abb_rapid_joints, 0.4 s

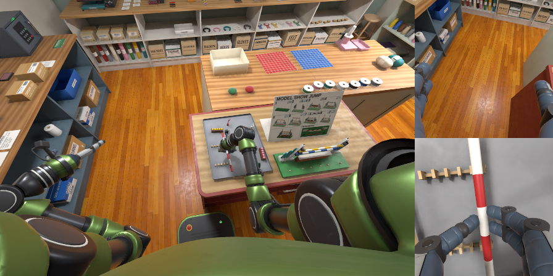R joints 3 -1 98 35 -90 86, 493 -192 59, 15 -9 -98, -2 -100 9, 7, tips 0 -13 145, 12 11 147, -12 11 146. L joints 56 -1 146 76 -112 76, 419 400 408, 81 14 -58, 17 -98 0, 126, tips 0 75 145, 12 -74 147, -12 -74 147. Torso joints 774. Base. Camera 99 -10 904, 51 -8 -86, -16 -99 0
T_ROB_R: MoveAbsJ [3.3,-0.8,98.0,35.2,-90.4,86.4], vmax, fine, tool0;
T_ROB_R: g_MoveTo 7.2;
T_ROB_R: Set_thumb [0.0,-13.0,144.8];
T_ROB_R: Set_index [11.5,11.2,146.6];
T_ROB_R: Set_middle [-11.5,11.4,146.2];
T_ROB_L: MoveAbsJ [56.2,-1.0,145.6,75.6,-112.0,75.6], vmax, fine, tool0;
T_ROB_L: g_MoveTo 126.1;
T_ROB_L: Set_thumb [0.0,75.2,145.4];
T_ROB_L: Set_index [11.5,-74.1,146.5];
T_ROB_L: Set_middle [-11.5,-74.1,146.5];
Set_torso [773.8];
Set_base [0.0,0.0,0.0];

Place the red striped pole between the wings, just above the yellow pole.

T_ROB_R: MoveAbsJ [5.9,-2.1,103.2,34.9,-92.1,90.0], vmax, fine, tool0;
T_ROB_R: g_MoveTo 0.0;
T_ROB_R: Set_thumb [0.0,-5.3,141.6];
T_ROB_R: Set_index [11.5,4.8,144.2];
T_ROB_R: Set_middle [-11.5,5.0,143.8];
